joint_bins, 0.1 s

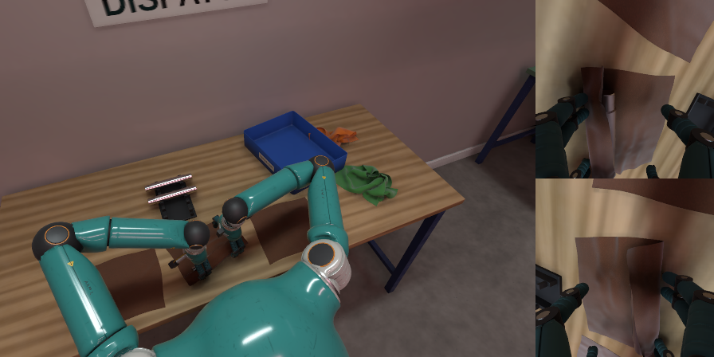R joints 99 63 -66 137 74 -90 -93, 409 -112 41, 31 5 -95, -94 -15 -32, 101, tips 0 -59 145, 12 59 146, -12 58 146. L joints 129 41 -93 126 -97 79 123, 392 12 43, 32 5 -95, 93 16 32, 100, tips 0 59 145, 12 -58 146, -12 -58 146. Torso joints 411. Base. Camera -181 104 977, 58 -37 -72, -53 -85 1

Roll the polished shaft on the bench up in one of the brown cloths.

128 128 128 127 128 128 127 203 128 128 128 128 128 128 128 128 128 128 129 128 127 128 128 126 201 128 128 128 128 128 128 128 128 128 128 128 128 128
